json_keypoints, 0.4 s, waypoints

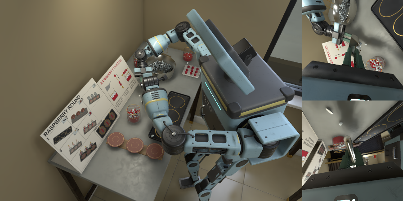R 344 -403 978, 7 84 -54, -100 9 0, 15. L 349 -300 1097, -7 -72 -69, -1 70 -72, 9. Base. Camera 542 608 1970, -16 -66 -74, -98 22 1
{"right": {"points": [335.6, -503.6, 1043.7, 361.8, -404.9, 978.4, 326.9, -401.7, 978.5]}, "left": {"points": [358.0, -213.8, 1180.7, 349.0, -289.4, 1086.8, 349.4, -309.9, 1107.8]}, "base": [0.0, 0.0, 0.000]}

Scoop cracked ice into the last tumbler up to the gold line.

{"right": {"points": [335.6, -503.9, 1043.7, 354.3, -404.2, 978.7, 334.3, -402.5, 978.8]}, "left": {"points": [358.0, -240.1, 1162.9, 350.5, -316.8, 1069.9, 348.9, -336.2, 1090.4]}, "base": [-0.2, 0.0, 0.000]}
